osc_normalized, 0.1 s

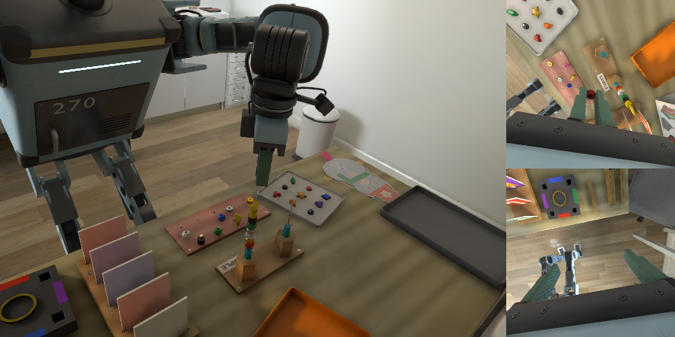R 341 -363 273, 0 0 -100, 0 -100 0, 110. L 584 95 171, -1 -1 -100, 73 -68 0, 15. Base. Camera 921 -275 507, -58 60 -55, 67 74 9

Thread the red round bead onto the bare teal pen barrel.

[0.000, 0.000, 0.000, 0.000, 0.000, 0.000, -1.00, 0.085, 0.049, -0.003, 0.000, 0.000, 0.000, 0.78, 0.000, 0.000, 0.000]
